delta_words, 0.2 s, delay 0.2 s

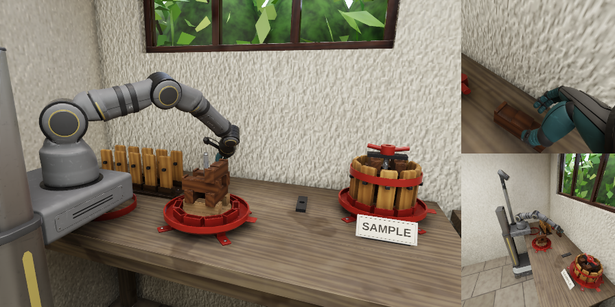R -57 384 1200, -41 91 11, 27 0 96, 43, tips 13 12 104, 19 67 105, 5 67 106. Base. Camera 444, 0 26 97, 100 0 0

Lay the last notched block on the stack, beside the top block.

R left 1 down 7 away 1 tipaway 0 open 1t500499500i500500500m500500500
